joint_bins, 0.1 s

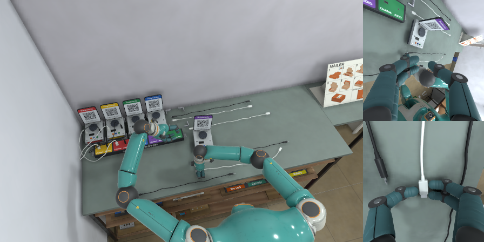R joints 96 13 -75 63 -102 84 69, 500 92 -3, 0 -1 -100, -100 -1 0, 17, tips 0 -18 127, 12 17 128, -12 16 128. L joints 90 71 -47 78 -61 78 -48, 594 203 295, 18 -66 -73, 14 -72 68, 17, tips 0 18 146, 12 -17 146, -12 -17 147. Torso joints 440. Base. Camera -122 320 1388, 58 -12 -80, -22 -98 -1

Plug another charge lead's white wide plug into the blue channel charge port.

128 128 128 128 128 128 128 28 128 128 128 128 128 128 128 128 128 128 128 128 128 128 128 128 36 128 128 128 128 128 128 128 128 128 128 128 128 128
